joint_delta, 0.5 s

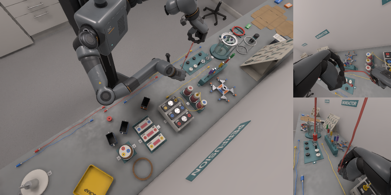R joints 49 48 -55 114 47 -58 65, 579 6 977, -8 37 -93, 96 27 2, 0, tips 14 41 122, 25 60 126, 6 47 120, -13 40 60. L joints 91 55 -58 111 69 -103 85, 580 75 1223, 1 0 -100, -96 -27 -1, 0, tips 17 -38 108, 24 -50 110, 6 -44 65, -13 -42 58. Torso joints 665. Base. Camera 580 -574 1780, -13 38 -92, 89 45 6

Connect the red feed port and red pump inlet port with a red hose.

R571540569540596409533500t511543471i497465482m500484489r500501497 L436542542541502572536500t500496498i499504497m500500500r500501501 B500500500
